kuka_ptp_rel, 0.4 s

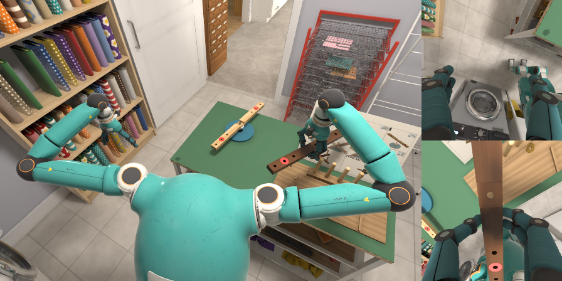R joints 110 112 -49 119 -56 110 1, 344 -369 278, 1 2 -100, -76 -66 -2, 29, tips 0 -23 144, 12 23 146, -12 24 146. L joints 124 129 -76 128 -64 102 -61, 301 428 210, 0 0 -100, 0 -100 0, 126, tips 0 75 145, 12 -74 147, -12 -74 147. Torso joints 385. Base. Camera -248 -149 955, 64 17 -75, 21 -98 -5

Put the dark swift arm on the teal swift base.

R: PTP_REL {A1 4.26, A2 -12.69, A3 0.19, A4 0.43, A5 -0.90, A6 0.84, A7 -3.14}
R: GRIP(14.6)
